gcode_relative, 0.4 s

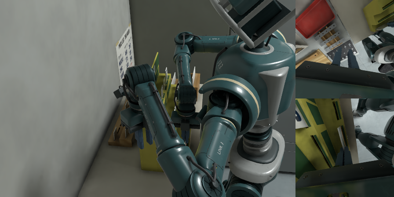R 230 80 113, -1 4 -100, -94 -33 0, 2. L 222 382 350, 0 0 -100, -43 -90 0, 20. Base. Camera -130 909 922, 44 -70 -56, -86 -50 -6

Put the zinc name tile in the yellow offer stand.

T1 G91 G1 X-0.5 Y1.9 Z-9.2 A-1.9 B-0.4 C0.0 S0.0
